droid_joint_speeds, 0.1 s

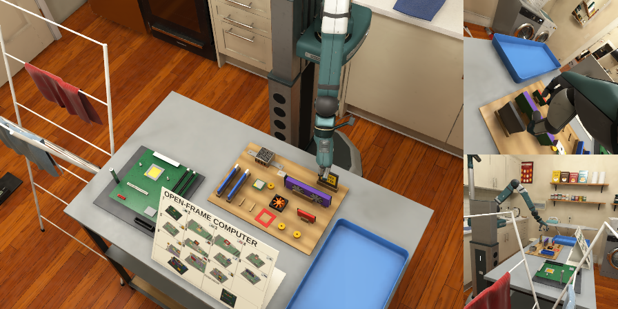R joints 67 32 116 -6 0, 286 -494 151, 0 0 -100, 39 -92 0, 22, tips 17 20 106, 17 72 107, 6 43 75. Torso joints 750. Base. Camera 615 -1331 1547, -37 43 -82, 83 55 -9

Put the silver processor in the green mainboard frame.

[0.39, 0.25, -0.16, -0.09, -0.01, 0.80, 0.000, 0.000, 0.000, 0.003, -0.019, -0.003, 0.000, 0.000, 0.000, 0.000, 0.000, 0.000, 0.00]
